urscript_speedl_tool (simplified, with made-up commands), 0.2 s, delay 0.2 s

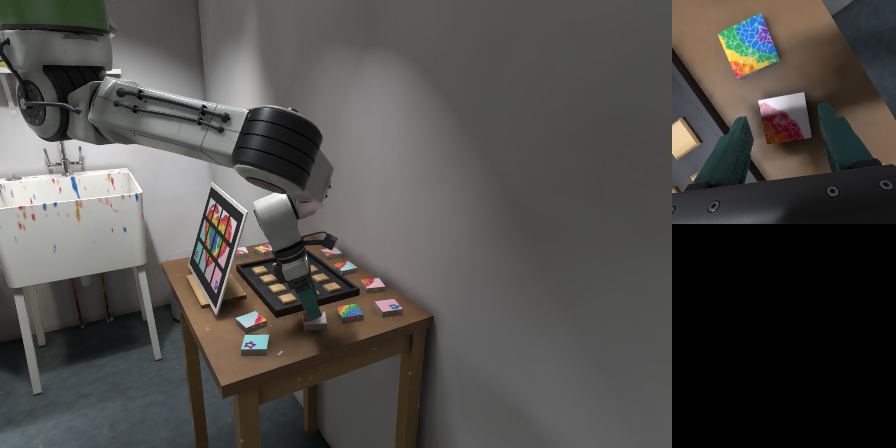R -46 476 850, 34 94 3, 10 0 -99, 64. Base. Camera 525, 0 32 95, 100 -1 0

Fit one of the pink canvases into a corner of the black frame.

speedl(in_tool([-0.020, 0.000, 0.048, 0.00, 0.00, 0.00]), a=5)
rq_move(81)
set_base([0.000, 0.000, 0.00])
